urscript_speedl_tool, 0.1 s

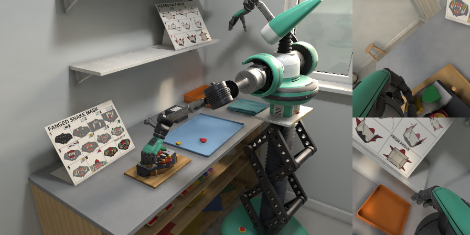R 405 257 2050, 0 100 0, -78 0 62, 96, tips 15 -12 123, 21 106 124, 4 106 125, -13 107 122, -28 104 102. L -143 761 1197, -2 100 -1, 60 2 80, 0, tips 18 -36 107, 19 -52 108, 6 -43 74, -10 -40 66, -22 -39 60. Base. Camera 827, -1 40 92, 100 2 0

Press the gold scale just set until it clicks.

speedl(in_tool([0.000, 0.000, 0.000, 0.00, 0.00, 0.00]), a=5) # right
rq_move(0) # right
set_thumb([0.000, 0.000, 0.000]) # right
set_index([0.000, 0.000, 0.000]) # right
set_middle([0.000, 0.000, 0.000]) # right
set_ring([0.000, 0.000, 0.000]) # right
set_little([0.000, 0.000, 0.000]) # right
speedl(in_tool([-0.003, 0.003, 0.033, 0.00, 0.00, 0.00]), a=5) # left
rq_move(255) # left
set_thumb([0.000, 0.000, 0.000]) # left
set_index([0.000, 0.000, 0.000]) # left
set_middle([0.000, 0.000, 0.000]) # left
set_ring([0.000, 0.000, 0.000]) # left
set_little([0.000, 0.000, 0.000]) # left
set_base([0.000, 0.000, 0.00])
